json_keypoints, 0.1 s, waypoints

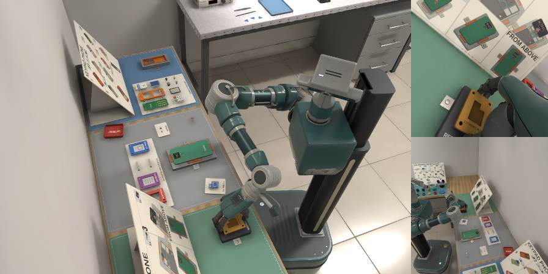R 350 269 40, 0 0 -100, 95 31 0, 71, tips 15 5 125, 24 91 126, 6 91 125, -10 43 56, -22 42 51. Base. Camera 463 798 1094, -2 -65 -76, -100 3 1
{"arm": {"points": [350.8, 268.5, 159.9, 307.3, 254.9, 40.0, 393.6, 283.4, 39.8], "thumb": [15.2, 5.4, 124.6], "index": [23.9, 91.1, 125.7], "middle": [6.4, 91.4, 125.1], "ring": [-10.3, 42.8, 56.1], "little": [-22.1, 42.2, 50.8]}, "base": [0.0, 0.0, 0.000]}

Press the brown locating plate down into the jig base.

{"arm": {"points": [350.4, 268.5, 152.0, 314.1, 257.0, 31.8, 387.8, 280.5, 32.2], "thumb": [15.8, 24.3, 123.6], "index": [23.5, 80.9, 125.4], "middle": [6.1, 82.2, 124.3], "ring": [-10.7, 42.3, 55.9], "little": [-21.7, 42.2, 50.7]}, "base": [-0.3, 0.4, 0.000]}
